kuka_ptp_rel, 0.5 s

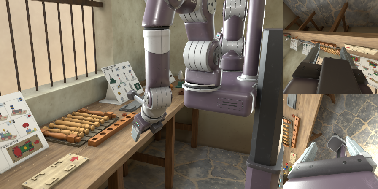R joints 76 -8 6 138 23 40 134, 175 -403 1213, 27 -1 -96, -71 -68 -19, 94. L joints 80 18 51 114 59 41 21, 209 316 1027, 49 -46 -74, 40 87 -28, 70. Torso joints 863. Base. Camera -230 1008 1378, 53 -81 -26, -84 -54 -1

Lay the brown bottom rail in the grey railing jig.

R: PTP_REL {A1 -0.04, A2 0.09, A3 0.02, A4 -0.06, A5 0.00, A6 -0.04, A7 0.03}
L: PTP_REL {A1 12.73, A2 20.54, A3 12.24, A4 -23.29, A5 -4.06, A6 0.30, A7 -30.89}
